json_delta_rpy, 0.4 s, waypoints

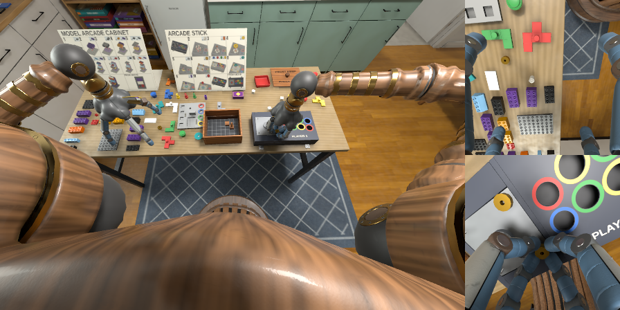R 525 -171 870, 3 4 -100, -94 -33 -4, 16, tips 0 -18 179, 17 0 178, 0 18 178, -19 0 179. L 415 454 970, 0 0 -100, -64 -77 0, 195, tips 0 110 179, 110 0 179, 0 -110 179, -110 0 179. Base. Camera 77 5 1519, 41 4 -91, 11 -99 0

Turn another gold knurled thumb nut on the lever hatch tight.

{"right": {"position": {"x": 0.7, "y": 0.2, "z": 0.3}, "rotation": {"roll": 0.6, "pitch": 1.8, "yaw": -44.4}, "grip": 0.01, "thumb": {"thumb_x": 0.0, "thumb_y": 9.0, "thumb_z": -5.0}, "index": {"index_x": -13.0, "index_y": -1.0, "index_z": -7.0}, "middle": {"middle_x": 0.0, "middle_y": -15.0, "middle_z": -8.0}, "ring": {"ring_x": 15.0, "ring_y": 0.0, "ring_z": -8.0}}, "left": {"position": {"x": 0.2, "y": -0.2, "z": -0.1}, "rotation": {"roll": -0.1, "pitch": 0.0, "yaw": 0.0}}, "base": {"forward": 0.0, "left": -0.2, "turn_left": 0.0}}
